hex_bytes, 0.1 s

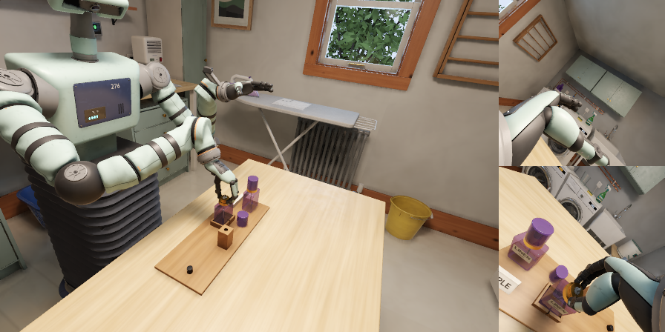R -30 419 594, -1 100 0, 83 1 -56, 21, tips 12 22 104, 20 54 104, 6 56 105. L 31 143 756, 41 -7 -91, -89 19 -42, 81, tips 13 10 103, 18 -89 104, 3 -89 105. Camera 518, 4 46 89, 100 -10 0

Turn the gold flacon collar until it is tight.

80080080080680592DECF800800800800800800800800800800800800800800800000800800800800800800800800800
